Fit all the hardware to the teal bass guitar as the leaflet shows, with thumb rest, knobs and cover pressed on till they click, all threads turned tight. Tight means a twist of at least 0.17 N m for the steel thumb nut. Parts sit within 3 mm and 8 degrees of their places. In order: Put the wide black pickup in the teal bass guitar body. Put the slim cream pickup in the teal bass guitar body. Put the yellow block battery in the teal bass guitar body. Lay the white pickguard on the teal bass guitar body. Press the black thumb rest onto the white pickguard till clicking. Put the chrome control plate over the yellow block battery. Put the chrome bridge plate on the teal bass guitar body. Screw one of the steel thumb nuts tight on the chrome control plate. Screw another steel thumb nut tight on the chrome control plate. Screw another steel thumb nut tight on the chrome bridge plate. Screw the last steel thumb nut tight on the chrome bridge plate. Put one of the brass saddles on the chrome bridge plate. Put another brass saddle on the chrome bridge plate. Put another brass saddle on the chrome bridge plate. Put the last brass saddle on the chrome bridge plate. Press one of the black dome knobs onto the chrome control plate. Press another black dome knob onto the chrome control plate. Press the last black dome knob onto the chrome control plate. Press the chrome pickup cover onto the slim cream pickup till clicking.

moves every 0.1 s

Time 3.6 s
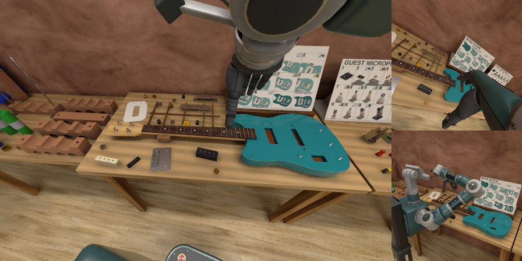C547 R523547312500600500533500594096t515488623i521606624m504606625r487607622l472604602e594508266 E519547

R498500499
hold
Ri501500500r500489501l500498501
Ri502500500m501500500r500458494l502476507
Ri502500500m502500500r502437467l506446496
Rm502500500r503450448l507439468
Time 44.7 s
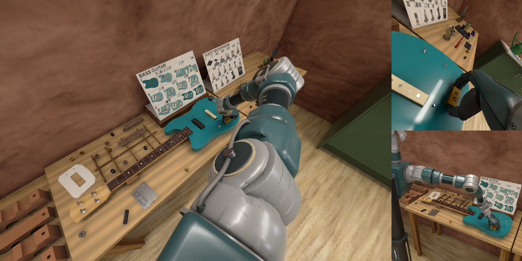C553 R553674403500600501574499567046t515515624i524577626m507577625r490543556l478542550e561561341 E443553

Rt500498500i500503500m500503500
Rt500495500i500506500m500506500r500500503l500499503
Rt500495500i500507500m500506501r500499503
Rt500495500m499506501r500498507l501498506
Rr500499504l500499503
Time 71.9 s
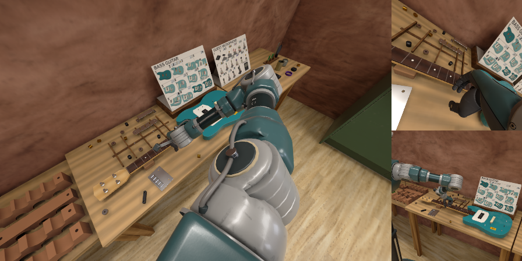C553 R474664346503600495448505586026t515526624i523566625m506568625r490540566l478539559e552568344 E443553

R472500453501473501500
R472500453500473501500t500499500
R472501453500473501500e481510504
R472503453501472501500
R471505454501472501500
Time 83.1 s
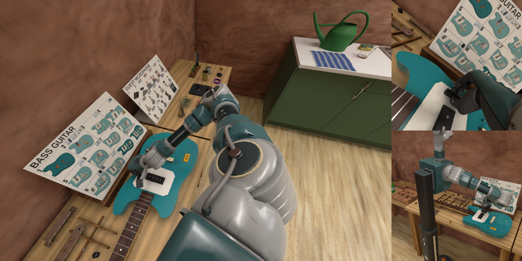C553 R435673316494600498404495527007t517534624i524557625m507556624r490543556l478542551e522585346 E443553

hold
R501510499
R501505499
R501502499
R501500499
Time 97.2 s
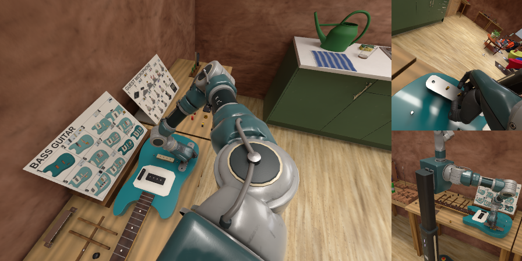C553 R492674339504599512595500469020t517523607i517570608m506545563r490543556l478542551e517568349 E443553

R501505499
hold
hold
hold
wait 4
R501504498
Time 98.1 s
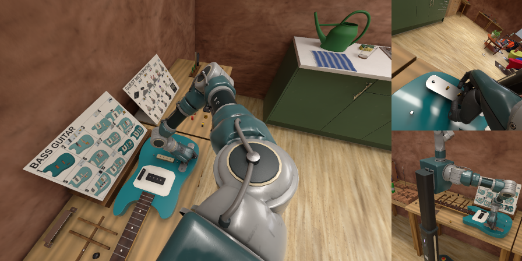C553 R492676339504599512595500469020t517523607i517570608m506545563r490543556l478542551e517569349 E443553

R501509498501500500500
R501507498
hold
R500499499
hold
Rt501509496i501492497
Rt500503499i500497499
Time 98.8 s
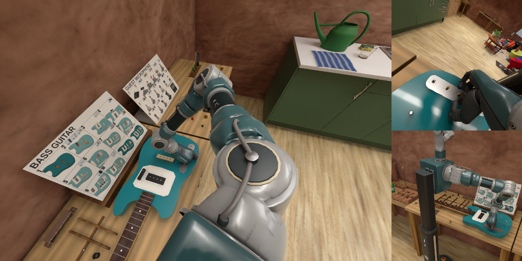C553 R492678339504599513595500469020t517523607i517570608m506545563r490543556l478542551e516571349 E443553

Rt500499500i500501500
Rt500498500
Rt500497500i500502500
Rt500497500i500503500
Rt499495500i499507500m500499503r500499502l500499501
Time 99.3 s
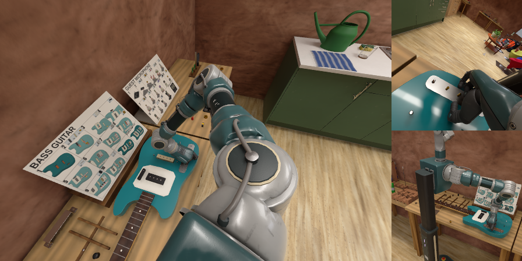C553 R492678339504599513595500469024t517520607i517572608m506545563r490543556l478542551e516571349 E443553

Rm500499506r500499504l501498504
Rl500499503
Rm500500506r500499506l501498505
R500498498m500500506r500499505l500500503
R500491498r500499505
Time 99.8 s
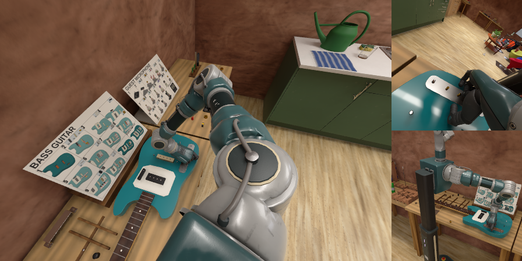C553 R492678338504599513595500469030t516516607i516578608m506544571r490541563l478540557e516571349 E443553

R499482494500501500500t500502500i500498500m500500503l501499503
R495477479500505500500t501505500i501496500
R490477463499510500500i501495500e497493501
R485481450499513500500t500503499i500497499e490497500
R483486443499514500500t500500499i500499500e485504498
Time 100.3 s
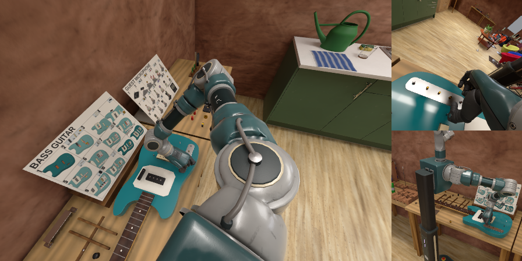C553 R488668325505599512591500458023t516521607i517573608m506544574r490540566l479539560e515567349 E443553

R483490440498515500500t500500499i500497499e484507497
R484493440498516501500t500505499i501493498m500500497r500500497l500501498e483509496
R484496439498516501500t500499500i500499500m500499500r499500500l500501500e480512494
R483497439499516501500t500499501i499503501m500500501r500500501l500500501e479514493
R483499439499516501500e477515491
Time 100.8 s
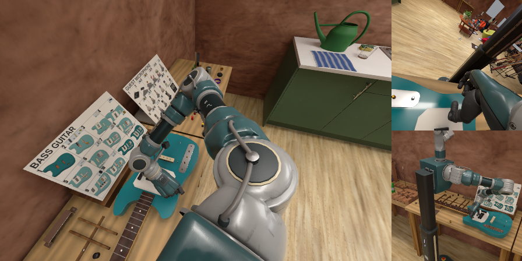C553 R480664297507599508577500436020t516522606i517570607m506543573r490540565l479539559e504573347 E443553

R483500439498516502500i500502500e476516489
R483500439498515502500e476517488
R483500439498515502500e475518485
R484500439499516502500e474519482
R483500439499516502500e474519480
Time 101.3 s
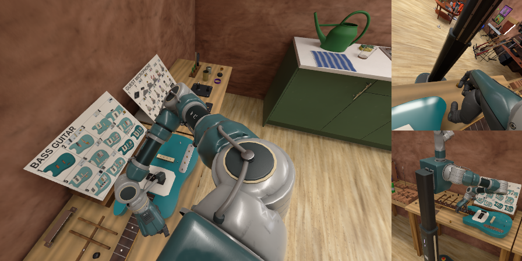C553 R471664265507600505556500417023t516521607i517573607m506544574r490540566l479539560e490582339 E443553

R483501439498516502500e473520477
R483501439498516502500
R484501439499516502500
R484501439499515502500
R484503439499515502500
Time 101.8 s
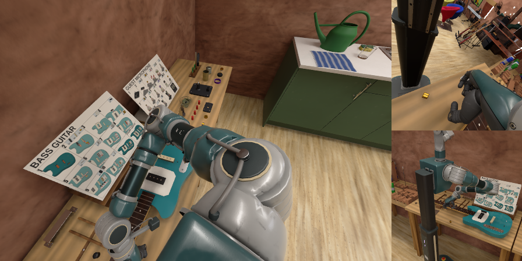C553 R462664234506600502530500404023t516521607i517573607m506544574r490540566l479539560e475592324 E443553

R483505439500516502500
R483508440500516503500
R484512440500515503500
R485517442500515502500
R485522444499514502500e505534450
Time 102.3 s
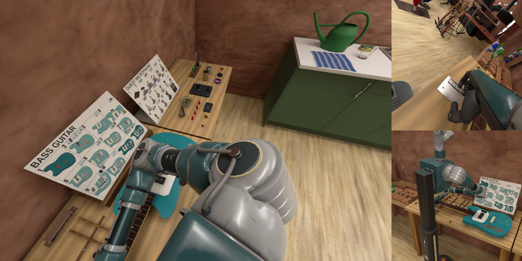C553 R453669199504600501499501400023t516521607i517573607m506544574r490540566l479539560e467607301 E443553

R487529451500512503500e522542451
R490533461500510503500e534543454
R495531477500507502500e533533466
R498526491e525521480
R500516498e514511491
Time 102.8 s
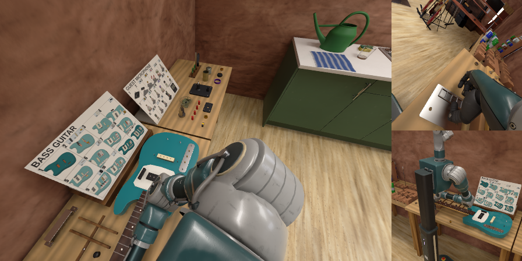C553 R448684183502600500484500401023t516521607i517573607m506544574r490540566l479539560e480625281 E443553

hold
hold
hold
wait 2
R501501500
hold
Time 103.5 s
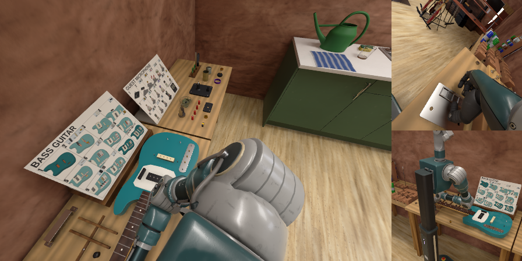C553 R448685183502600500484500401023t516521607i517573607m506544574r490540566l479539560e481626280 E443553

hold
hold
R501509500e509505496
R502517500e516510492
R502517499e516509491
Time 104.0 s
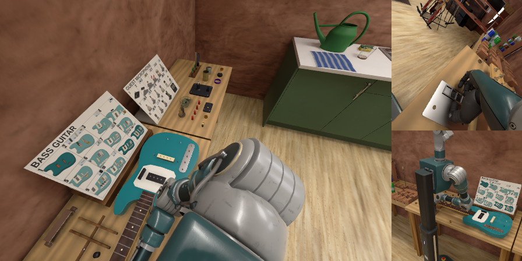C553 R448689183502600500484500401023t516521607i517573607m506544574r490540566l479539560e485628279 E443553

R501512499e511506493
R500507499
hold
Rt501505500i500495500
Rt501511501i501489501
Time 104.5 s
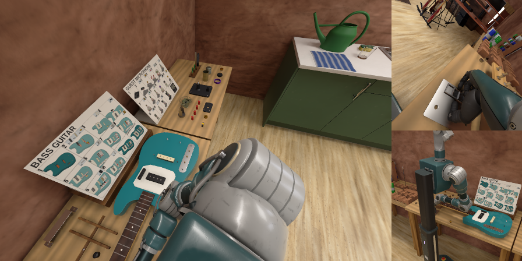C553 R448692183501600500484500401020t517522606i517571608m506544574r490540566l479539560e487629276 E443553

Rt501511501i501489501
Rt501509500i500501499
Rt500500499i501496497l500500499
R501504501500501500500t500504497i502489494m500500497r500500497l500500498
Rt501508496i503482492l501500497
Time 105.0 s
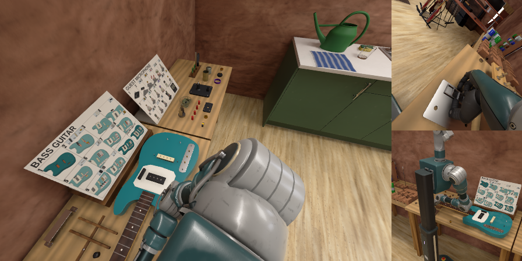C553 R448692182501600500483500401015t517526605i517569608m506544573r490540565l479539559e488629277 E443553

Rt501512496i503483492m500500497r500500497
Rt501514496i503482492m500500497r500500497l501501497
Rm500500497r500500497
Rt502514495m500500497r500500497l500500498
Rm500500497r500500497l500500498
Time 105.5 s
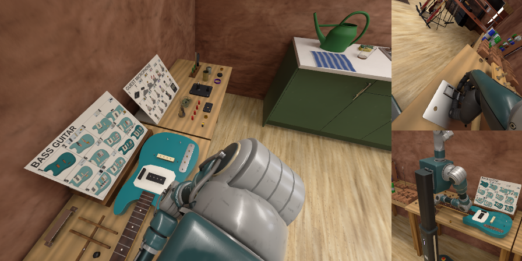C553 R448692182501600499483500401015t517526606i517568609m506544569r490540561l479540555e488629277 E443553

hold
R501500501m500500497r500501497l500501498
R501496501e504502500
R501491500m500500497l500501498e508504498
R501486499m500501498r499501499e507503498
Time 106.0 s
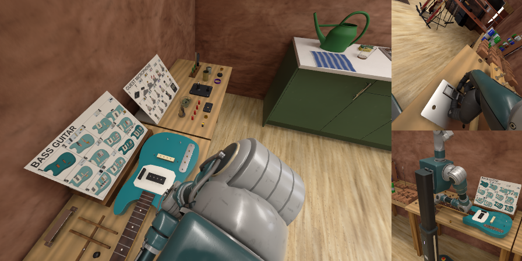C553 R448689183501600500483500401015t518525607i517567609m506544564r491541557l479541552e490630276 E443553

R500478501e502500503
R498469506
R495462518t499515493r500501499l500501499
R492460533
R490465546500501500500
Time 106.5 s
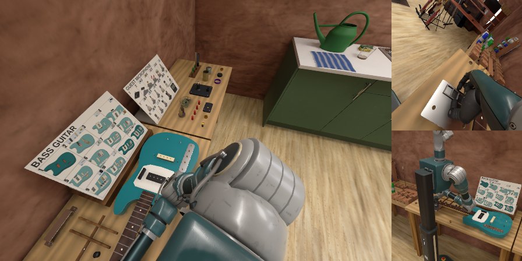C553 R446673191501600500483500401016t518525607i517567609m506545563r490542556l478542551e488628285 E443553

R490473554
R491482559500501499500
R491489560500502499500
R493495561
R495498562501501500500
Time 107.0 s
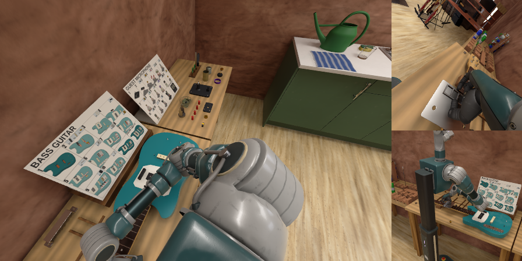C553 R441664225501600499480499402016t518525607i517567609m506545563r490542556l478542550e494620309 E443553

R496500562501501500500
R498501562501502500500
R500500562500502500500
R502500562
R503500562501501500500
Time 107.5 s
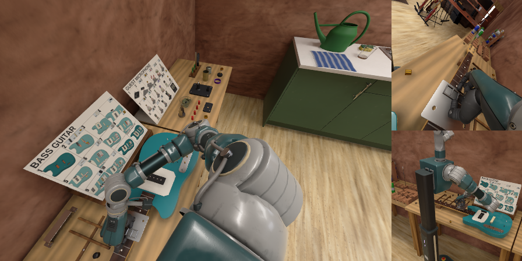C553 R441664255501600499478499402016t518525607i517567609m506545563r490542556l478542550e507609327 E443553

R505500562501502500500
R508500562
R510500562501502499500
R512499561
R514500560500501500500
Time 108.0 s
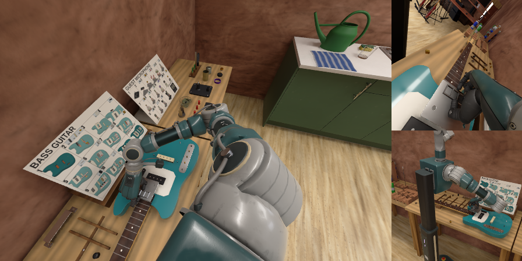C553 R446664292501600499475500403016t518525607i517567609m506545563r490542556l478542550e521599337 E443553

R516500560500502500500
R518500560501502500500
R520500559
R522501558501501500500
R523502557501502500500
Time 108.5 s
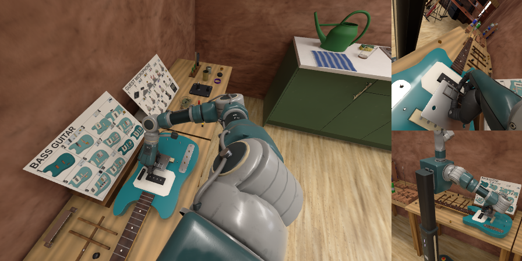C553 R455665321500600499473499404016t518525607i517567609m506545563r490542556l478542550e533591341 E443553

R525504557e510489504
R526505554500501499500e505492503
R525506550500501499500e502495502
R521508540501501500500e499499501
R515511526
